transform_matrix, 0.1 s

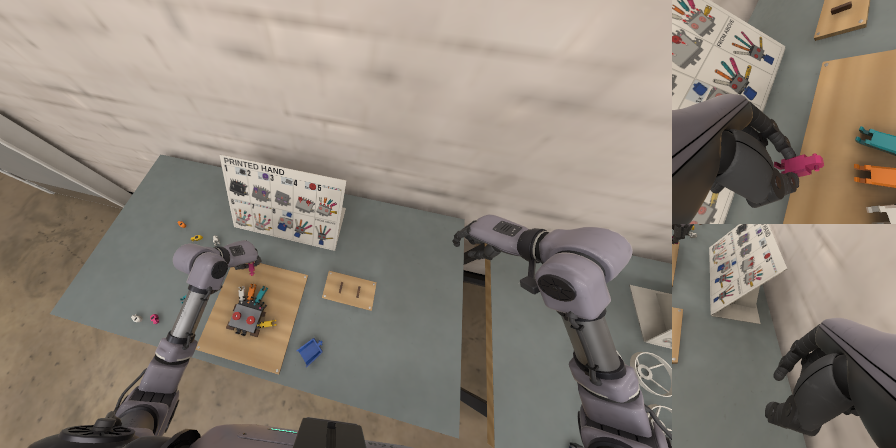R 420 -302 299, 0 0 -100, 71 70 0, 13, tips 15 27 124, 22 66 125, 5 44 74, -11 40 66, -27 38 59. L 360 321 71, -5 15 -99, -60 78 15, 3, tips 14 -33 124, 22 -60 125, 5 -44 66, -12 -41 58, -27 -38 53. Base. Camera 218 7 843, 39 4 -92, 11 -99 0
right matrix: -0.704 0.710 -0.003 0.420 0.710 0.704 -0.003 -0.302 0.000 -0.004 -1.000 0.299; gripper: 0.013; thumb: 0.015 0.027 0.124; index: 0.022 0.066 0.125; middle: 0.005 0.044 0.074; ring: -0.011 0.040 0.066; little: -0.027 0.038 0.059
left matrix: -0.795 -0.605 -0.048 0.360 -0.604 0.783 0.148 0.321 -0.052 0.147 -0.988 0.071; gripper: 0.003; thumb: 0.014 -0.033 0.124; index: 0.022 -0.060 0.125; middle: 0.005 -0.044 0.066; ring: -0.012 -0.041 0.058; little: -0.027 -0.038 0.053
base: 0.000 0.000 0.000

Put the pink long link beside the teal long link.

right matrix: -0.704 0.710 -0.002 0.420 0.710 0.704 -0.003 -0.302 -0.001 -0.004 -1.000 0.299; gripper: 0.014; little: -0.027 0.037 0.059
left matrix: -0.969 -0.246 -0.003 0.321 -0.241 0.947 0.212 0.290 -0.050 0.206 -0.977 0.071; gripper: 0.000; thumb: 0.017 -0.047 0.120; index: 0.021 -0.047 0.120; middle: 0.005 -0.044 0.063; ring: -0.012 -0.042 0.057; little: -0.027 -0.039 0.052
